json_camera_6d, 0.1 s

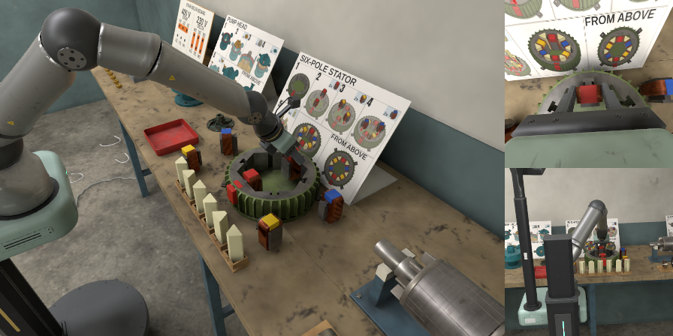R 112 -36 938, 52 45 73, 52 52 -68, 48. Camera 656, -3 -79 -62
{"arm": {"position": [0.112, -0.036, 0.938], "rotation": [0.683, -0.730, -0.037, 0.517, 0.518, -0.681], "gripper": 0.048}}

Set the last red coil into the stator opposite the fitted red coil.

{"arm": {"position": [0.112, -0.027, 0.944], "rotation": [0.682, -0.731, -0.038, 0.518, 0.518, -0.681], "gripper": 0.038}}
